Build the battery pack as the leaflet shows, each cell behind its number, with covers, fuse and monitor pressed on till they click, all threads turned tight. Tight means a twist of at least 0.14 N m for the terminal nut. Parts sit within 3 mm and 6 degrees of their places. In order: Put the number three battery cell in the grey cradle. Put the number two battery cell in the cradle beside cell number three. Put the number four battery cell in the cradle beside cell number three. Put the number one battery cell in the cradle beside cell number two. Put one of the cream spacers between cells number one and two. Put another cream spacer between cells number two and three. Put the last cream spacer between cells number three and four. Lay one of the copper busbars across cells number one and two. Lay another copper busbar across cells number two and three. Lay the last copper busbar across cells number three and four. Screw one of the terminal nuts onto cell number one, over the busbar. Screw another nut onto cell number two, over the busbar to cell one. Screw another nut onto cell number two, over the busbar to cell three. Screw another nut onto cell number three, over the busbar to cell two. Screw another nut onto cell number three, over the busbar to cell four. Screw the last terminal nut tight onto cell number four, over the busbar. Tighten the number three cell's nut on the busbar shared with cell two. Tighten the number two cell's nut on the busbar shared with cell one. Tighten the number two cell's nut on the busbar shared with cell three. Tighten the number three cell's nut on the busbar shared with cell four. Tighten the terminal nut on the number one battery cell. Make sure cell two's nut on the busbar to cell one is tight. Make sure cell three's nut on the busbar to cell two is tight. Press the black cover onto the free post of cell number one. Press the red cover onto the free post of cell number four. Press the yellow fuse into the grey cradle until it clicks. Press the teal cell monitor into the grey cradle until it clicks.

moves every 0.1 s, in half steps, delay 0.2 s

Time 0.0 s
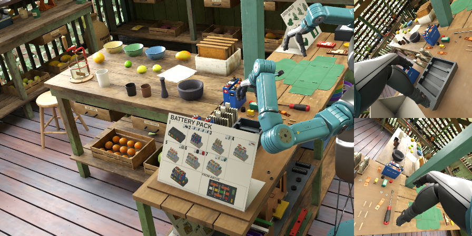C531 R614705714500600500444500583096t515488623i521606624m504606625e693682715 L550725641500600500556500417096t515512623i521394624m504394625e563722565

hold
R501494498e496504504 L501494498
R502480496e487506509 L501480498e507474490
R502464496e480500508 L502464496502500501500e515450483
R504450497502500501500e479492503 L504450497e521430479
R502444496e480486495 L504444497e523422480
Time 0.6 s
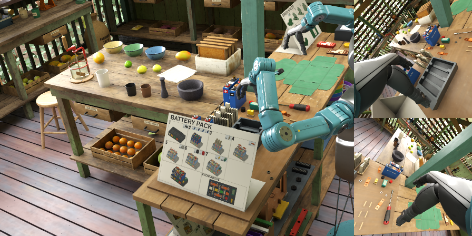C531 R614702714500600500444500583096t515488623i521606624m504606625e692683715 L550722641500600500556500417096t515512623i521394624m504394625e564720564

R500450500e482482491 L500450500e521426484
R499458502e487480491 L497458501e515436487
R499462502e488480492 L499462502e512442488
R499462502e488480492 L499460502e513440491
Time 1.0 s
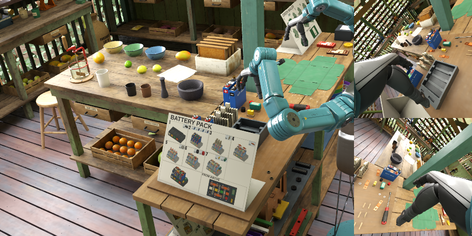C531 R615691714500600501444499583096t515488623i521606624m504606625e688680715 L551711641500600501556501417096t515512623i521394624m504394625e569705560

R497464501e486484493 L499462502500500500500e513442491
R496470503498500499500e485490495 L497470501e509448491
R496484503e483502498 L496484503e505464494
R498498504e487510503 L498496504500500500500e501484498
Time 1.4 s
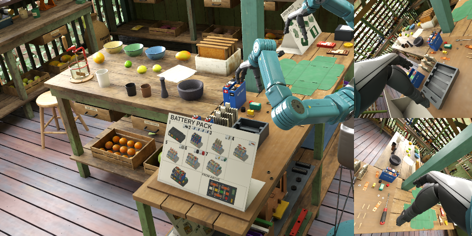C531 R614683714500600500444499583096t515488623i521606624m504606625e686676713 L551703641500600500556500417096t515512623i521394624m504394625e572692558

hold
hold
hold
hold
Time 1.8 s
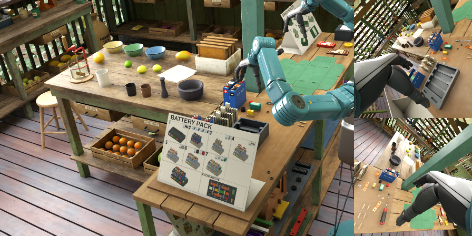C531 R614682715500600500444500583096t515488623i521606624m504606625e683677713 L550702642500600500556500417096t515512623i521394624m504394625e572688557

L493478488500498500500
L480460472
L456462445500496500500
L433480420500492500500
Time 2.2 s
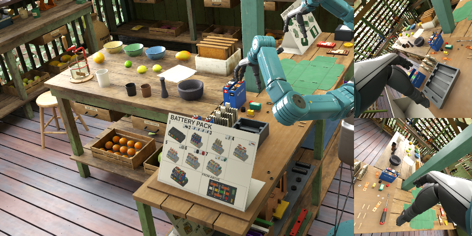C531 R614682715500600500444500583096t515488623i521606624m504606625e683677713 L549699640500600500556500417096t515512623i521394624m504394625e573687557

L416496405500492500500
L409504399498492499500
L410506397497490501500
L410506397497490501500
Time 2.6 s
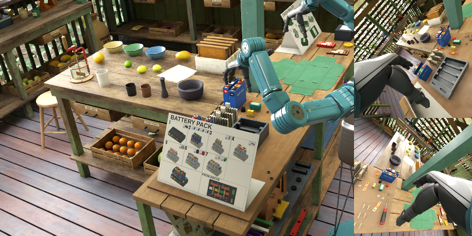C531 R614682714500600500444500583096t515488623i521606624m504606625e683677713 L535695623500600501560501420096t515512623i521394624m504394625e571695556

L410506397497490501500
L409506395496490500500
L411504396496490503500
L413502397496490503500
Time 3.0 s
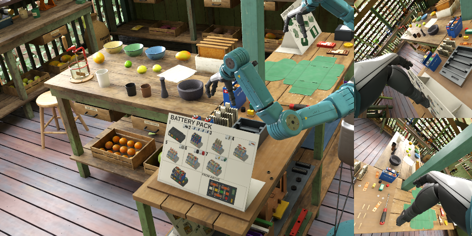C531 R614682714500600500444500583096t515488623i521606624m504606625e683677713 L517697602501600502565501424096t515512623i521394624m504394625e568703557

L416508405497492501500
L424516415497492501500
L443526440498494504500
L464534464498496504500
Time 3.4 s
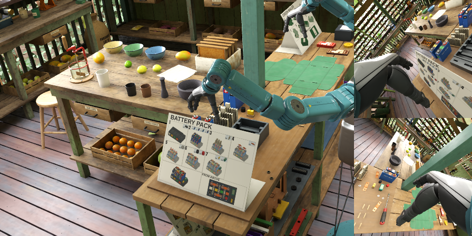C531 R614682714500600500444500583096t515488623i521606624m504606625e683677713 L500698582502600501569499428096t515512623i521394624m504394625e571691557

L484526483
hold
hold
L499500502
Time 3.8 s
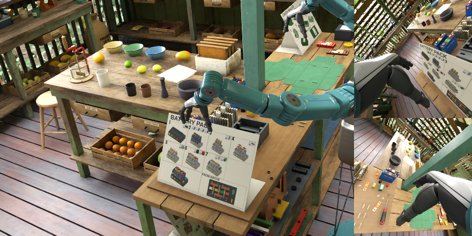C531 R614682714500600500444500583096t515488623i521606624m504606625e683677713 L493704575501600500571500429096t515512623i521394624m504394625e570689560

hold
L499494506t500496501i500505501m500505500
L500478518500498500500t500490501i500510501m500511500
L503476544500496500500t500489501i500512501m500512500
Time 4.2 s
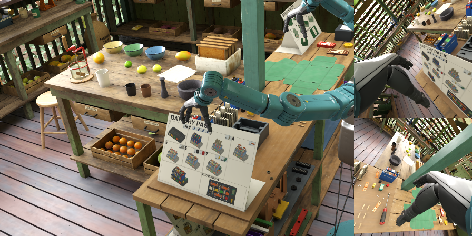C531 R614682714500600500444500583096t515488623i521606624m504606625e683677713 L493704575500600500571500430096t515512623i521395624m504394625e570689560

L506492579499494502500t500487500i500512500m500512500
L506516606500494500500t500488500i500511500m500512500
L506528619502492501500t500488500i500511500m500512500e496520496
L507536622502492501500t500498500i500501500m500503500
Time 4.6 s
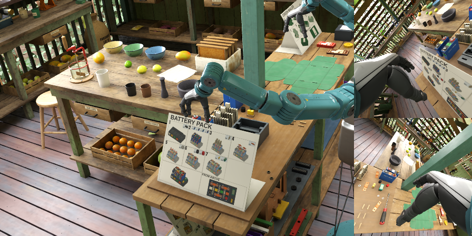C531 R614682714500600500444500583096t515488623i521606624m504606625e683677713 L494701587500600499573500432073t515497624i521410626m504409625e570688561

L508534624502492501500t500490500i500505500m500502500
L508536624502492501500t500499500i500501500m500502500
L508536624503492499500t500496500i500504500m500505500
L508536624503492499500t500498500i500504500m500505500
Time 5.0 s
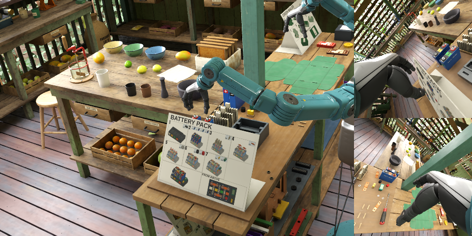C531 R614682714500600500444500583096t515488623i521606624m504606625e683677713 L495708612500600499577500436056t515488625i521417626m504416625e569689562

L506538623502492501500t500487498i500509499m500503499
L508546620502492501500t499500500i500501500m500502500
L508556615502492501500t500502500i500499500
L506572606502494501500
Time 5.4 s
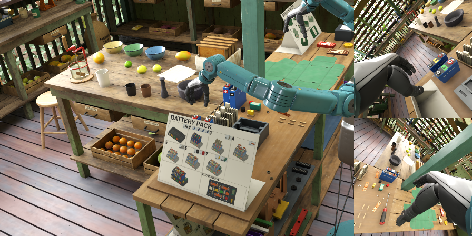C531 R614682714500600500444500583096t515488623i521606624m504606625e683677713 L497716638500600499581500441043t515480624i521424625m504421625e567682572

L504588591502494501500
L503600571
L501602547502498501500
L500592527502498501500
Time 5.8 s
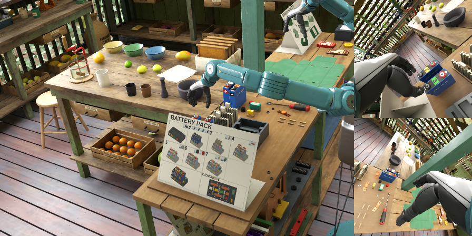C531 R614682714500600500444500583096t515488623i521606624m504606625e683677713 L498731658500600499583499445048t515485624i521422625m504422625e564679586

L499570511
L498544504
L498520499
hold
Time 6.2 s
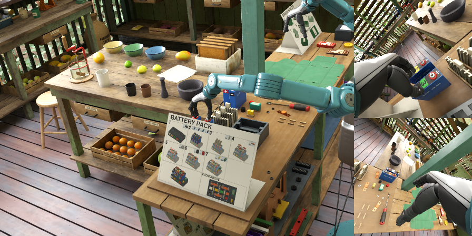C531 R614682714500600500444500583096t515488623i521606624m504606625e683677713 L499748663500600500584500446048t515485624i521422625m504422625e561683593

L500500500
hold
L500502500
L500512500
L499526502
L499536502
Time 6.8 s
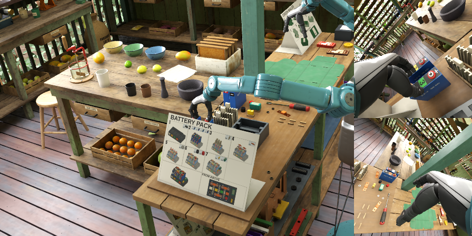C531 R614682714500600500444500583096t515488623i521606624m504606625e683677713 L498750663500600500584500446048t515485624i521422625m504422625e561684593

L499538502
L499532502
L500528500500502500500
L500516500
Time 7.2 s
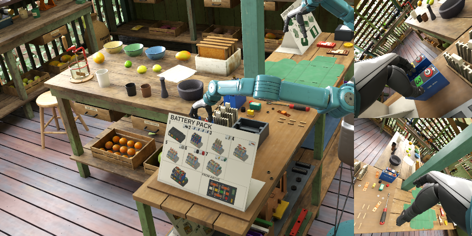C531 R614682714500600500444500583096t515488623i521606624m504606625e683677713 L498756663500600500584500446048t515485624i521422625m504422625e560686594

hold
L500500500
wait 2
Lt500495500i500505500m500505500
Lt500489500i500511500m500511500
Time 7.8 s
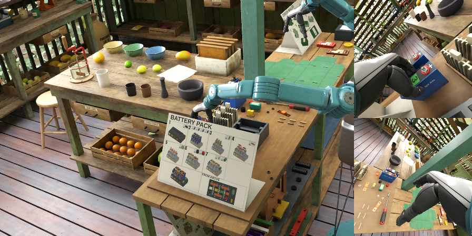C531 R614682714500600500444500583096t515488623i521606624m504606625e683677713 L498760663500600500584500445048t515485624i521422625m504422625e559687595

Lt500488500i500512500m500512500
Lt500490500i500506500m500505500
Lt500496499i500503499m500502499
Lt501482495i500512496m500506497
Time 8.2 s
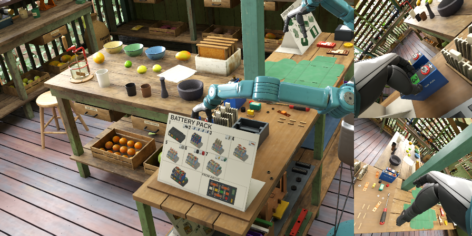C531 R614682714500600500444500583096t515488623i521606624m504606625e683677713 L498760663500600500584500445033t515478625i521430626m504431626e559687595

Lt503469489i499521493m500511495
Lt504464486i499524492m500513495
Lt504464486i499525491m500514495
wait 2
Lt503466487i499524492
Lt503467488i499523493m501513496
L500498500t503469489i498521493m501512496
L500480500t503471490i498520493
L501456498t502473491i499519494m500511496
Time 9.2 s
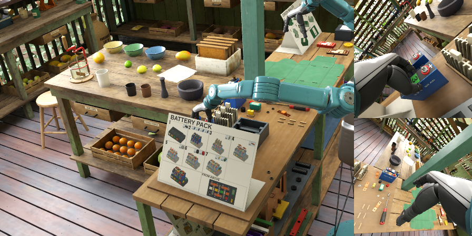C531 R614682714500600500444500583096t515488623i521606624m504606625e683677713 L498760663500600500584500445030t515476624i522432626m504431625e559687595

L510424489502510501500t502474492i500518495m500510497
L520394477502522501500t502475492i499517495
L533400456499534497500
L541422444497544496500t501476493
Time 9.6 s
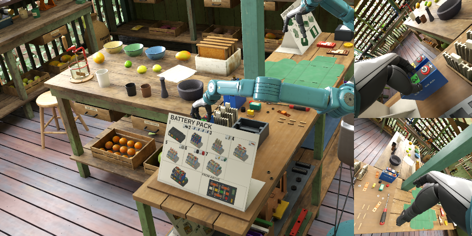C531 R614682715500600500444500583096t515488623i521606624m504606625e683677713 L499751662500600500581500441030t516476624i522431626m504431626e560686592

L544448439498548495500t501477493i500517495
L545458442498550495500
L547466450497552496500
L551472460497552496500
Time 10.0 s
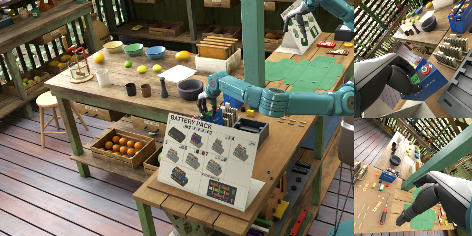C531 R614682714500600500444500583096t515488623i521606624m504606625e683677713 L507738650502600499560498420030t516477625i521431626m504431626e562690575

L551476474496550496500
L550480485496550496500
L552480499496550496500
L553484511496550496500
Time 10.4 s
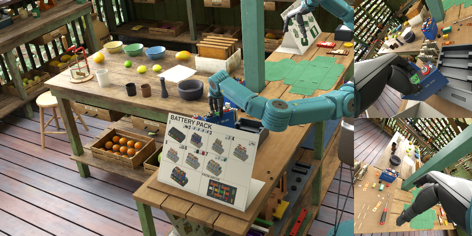C531 R614682714500600500444500583096t515488623i521606624m504606625e683677713 L517734643503600496528495404030t516477624i521432626m504431626e563698567

L554486522495550497500
L554488531496550498500
L553490542496548498500
L554492549495548497500
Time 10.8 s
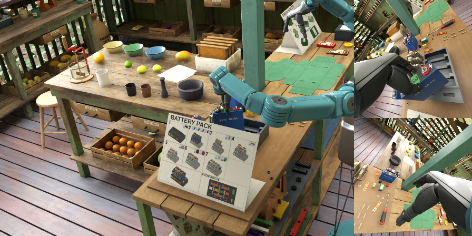C531 R614682714500600500444500583096t515488623i521606624m504606625e683677713 L527733645503600491492492401030t516477624i521432626m504431626e563695569

L556498554495548497500
L555504556496548500500
L543518544497538501500
L529528528498524499500
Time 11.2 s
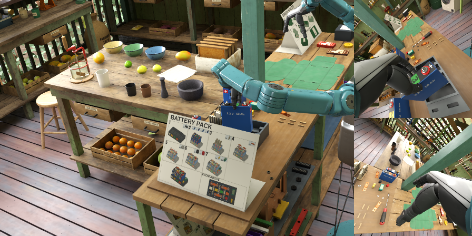C531 R614682714500600500444500583096t515488623i521606624m504606625e683677713 L538733655500599488458489410030t516477624i521432626m504431626e562688579

L514522512498512499500
hold
hold
hold
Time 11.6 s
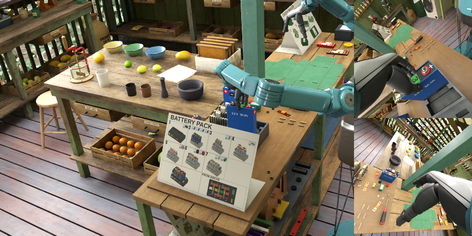C531 R614682714500600500444500583096t515488623i521606624m504606625e683677713 L543739661498599486444488418030t515477624i521432626m504431626e561686587

hold
L502502501498500499500
L502512501496502500500
L502514501
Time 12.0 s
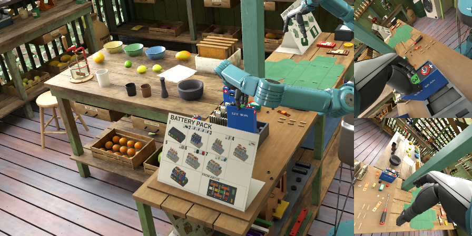C531 R614682714500600500444500583096t515488623i521606624m504606625e683677713 L543739661498599486444488418030t515477624i521432626m504431626e561686587

L502508501
L499502506
L497498510502502501500
L503498504504502506500
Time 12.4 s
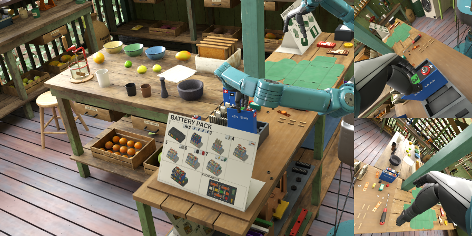C531 R614682714500600500444500583096t515488623i521606624m504606625e683677713 L543742661498599485444486419030t515477624i521432626m504431626e560687588

L512500495506502510500t500476493m501510496
L513498491505498507500
L508494493505496503500
L499494493508498497500
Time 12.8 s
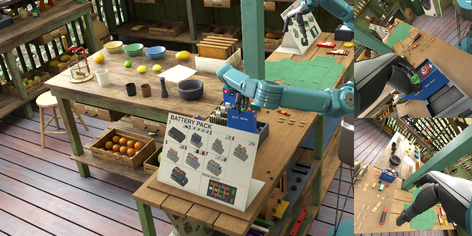C531 R614682714500600500444500583096t515488623i521606624m504606625e683677713 L544744661494599488443487419031t515477624i521432626m504431626e560688586

L494498486511500492500
L489502481513500491500
L491506482511500492500
L496502489506500496500t502475492
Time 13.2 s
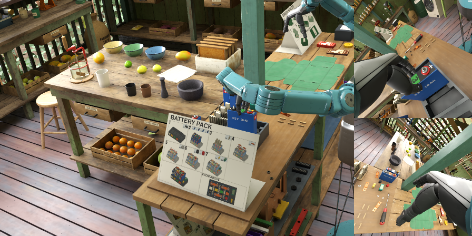C531 R614682714500600500444500583096t515488623i521606624m504606625e683677713 L543745659497600494444494417031t515477625i522432626m504431626e560691581

L500496496
hold
hold
Lt501474491i499517494
hold
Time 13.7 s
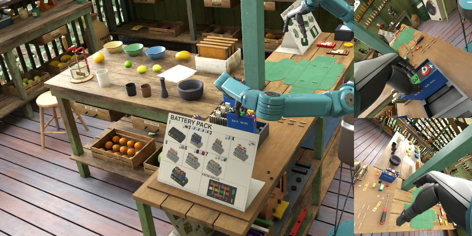C531 R614682714500600500444500583096t515488623i521606624m504606625e683677713 L542746657500600499444499417030t515477624i522432626m504432626e560695578

hold
Lt502472491i499518494m500510496
Lt502471490i499519494m500511496
Lt502470490
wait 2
L503504499
L503516499t502471491i499518494
L501524498
L500520500
L502514501
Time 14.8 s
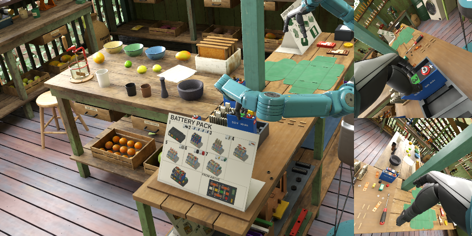C531 R614682714500600500444500583096t515488623i521606624m504606625e683677713 L542749657500600498444498417030t515477624i521432625m504432625e560695578

L503510499t502472491m501510496
L501502498
hold
hold
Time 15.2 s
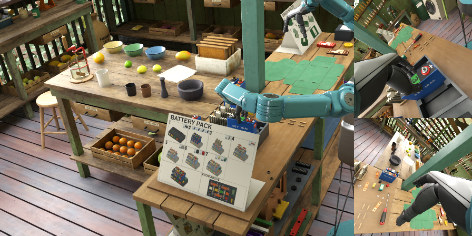C531 R614682714500600500444500583096t515488623i521606624m504606625e683677713 L542754657500600498444498417030t515477624i521432625m505432625e559696578

L500500500500500500500t501486497i499509498m500505499
Lt499500500i499500500m499500500
Lt500501500i500499500m500499500
Lt500501500i500498500m500498500
L500500500t500501500i501498500m501498500
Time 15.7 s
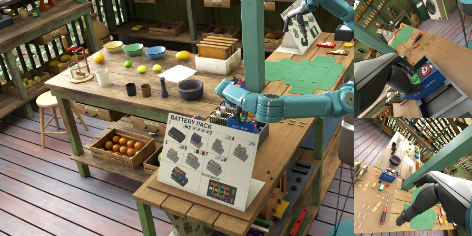C531 R614682714500600500444500583096t515488623i521606624m504606625e683677713 L542754657500600499444499417033t515479625i521431626m504431626e559697578

Lt500502500i500498500m500497500
Lt500505500i500495500m500495500
Lt500503500
Lt500501500
Lt500499500
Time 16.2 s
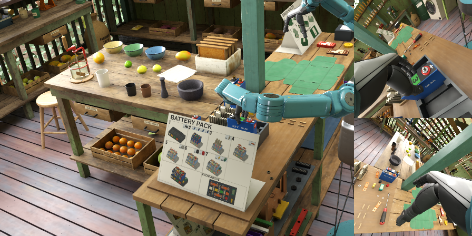C531 R614682714500600500444500583096t515488623i521606624m504606625e683677713 L542754657500600499444499417042t515483625i521426626m505426626e559697578

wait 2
L500488500500498500500
L499466497500492500500
L498444495500476500500
L495430491500454500500
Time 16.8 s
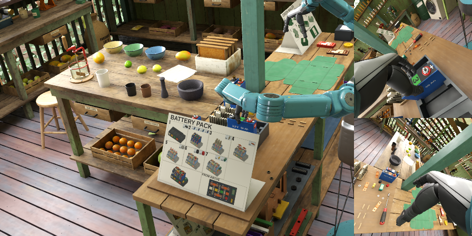C531 R614682714500600500444500583096t515488623i521606624m504606625e683677713 L542752657500600498445498416043t515482625i521424626m505424626e559696578

L493424488503438499500
L491422487503432499500
L491422487500430500500
R500500500 L492420489500428500500
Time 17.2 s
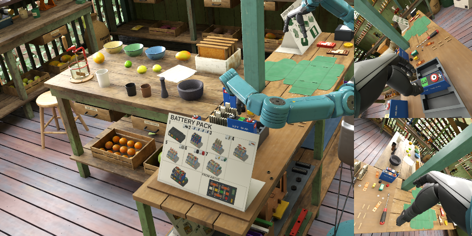C531 R614682714500600500444500583096t515488623i521606624m504606625e683677713 L541738655500600500477500403043t515482625i521424626m505424626e562697570

L493420488500428500500
L493420488500430500500
L492428489502438501500
L495442493502448501500
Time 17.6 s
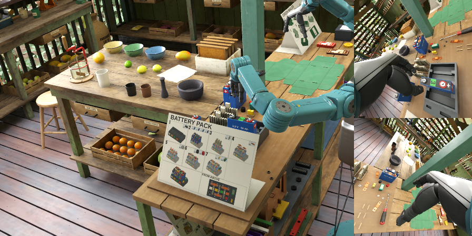C531 R614682714500600500444500583096t515488623i521606624m504606625e683677713 L539721653500600500527500404043t515482625i521424626m505424626e564698565

L496464494500466500500
L499484497
L498496499500496500500
L500500500
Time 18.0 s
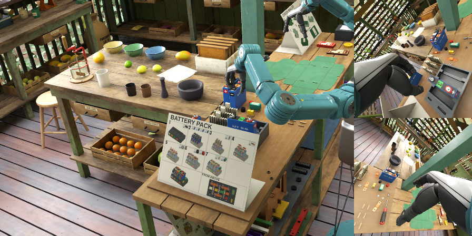C531 R614682714500600500444500583096t515488623i521606624m504606625e683677713 L538711651500600500556500417043t515482625i521424626m505424626e567690565

hold
hold
B500501505
B501502513
B503503522
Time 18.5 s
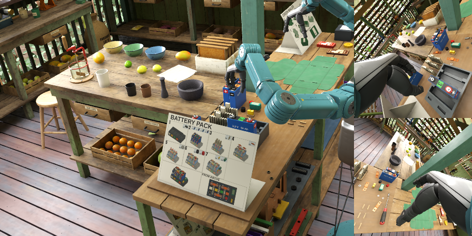C531 R614682714500600500444500583096t515488623i521606624m504606625e683677713 L538711651500600500556500417043t515482625i521424626m505424626e567689565

B504505530
B504506539
B504507547
B505509555
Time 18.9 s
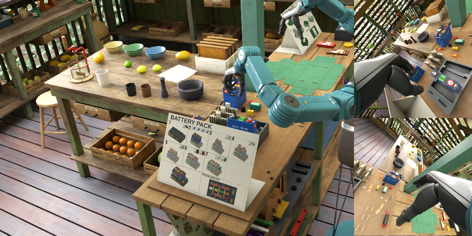C531 R607682710500600500439500579096t515488623i521606624m504606625e676677713 L535711642500600500561500421043t515482625i521424626m505424626e569689558

B506510561
B507511566
B507511571
B507512575
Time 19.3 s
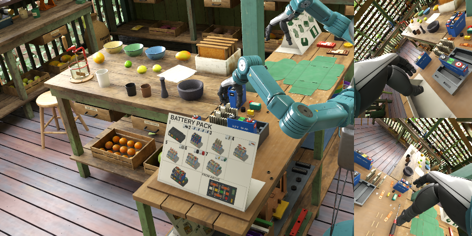C531 R589682694500600500427500569096t515488623i521606624m504606625e657677709 L529711616500600500573501432043t515482625i521424626m505424626e576690538

B507512578
B508513581
B508513582
B508513581
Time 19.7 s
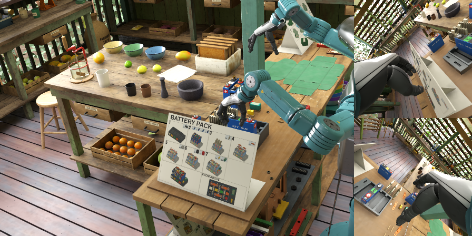C531 R568682669500600500414500550096t515488623i521606624m504606625e631677698 L527711579500600500587501450043t515482625i521424626m505424626e590690514

B507513579
B507512578
B507512575
B507511570
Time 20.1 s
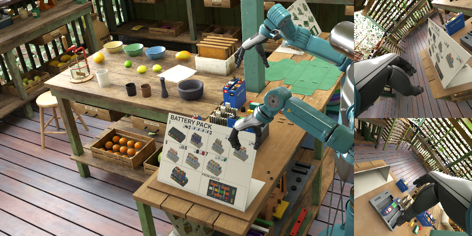C531 R552682637500600500404500528096t515488623i521606624m504606625e606677680 L535711540500600500596501473043t515482625i521424626m505424626e612690492

B506510565
B506509560
B505508553
B505507545
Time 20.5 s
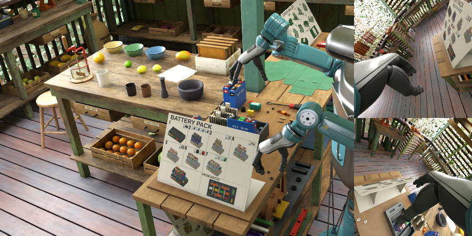C531 R546682606500600500400500506096t515488623i521606624m504606625e589677660 L550711508500600500600500494043t515482625i521424626m505424626e635690478

B504506537
B503505529
B502503520
B501502511
